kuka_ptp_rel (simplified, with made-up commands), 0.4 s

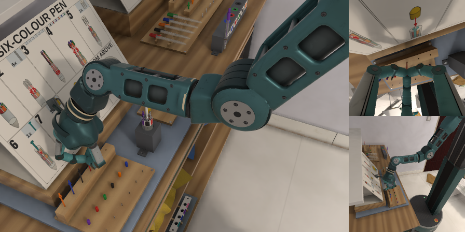R joints -4 21 66 30 -57 131, 543 80 99, 0 0 -100, -72 -69 0, 1, tips 0 -8 136, 8 4 137, -8 4 137. Torso joints 834. Base. Camera 146 419 760, 32 -61 -73, -89 -46 0

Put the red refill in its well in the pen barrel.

PTP_REL {A1 0.01, A2 -0.29, A3 2.17, A4 -0.57, A5 -1.65, A6 1.08}
GRIP(0.0)
SET_thumb({thumb_x 0.0, thumb_y 3.8, thumb_z -2.0})
SET_index({index_x -4.0, index_y -2.0, index_z -3.0})
SET_middle({middle_x 4.0, middle_y -2.0, middle_z -2.9})
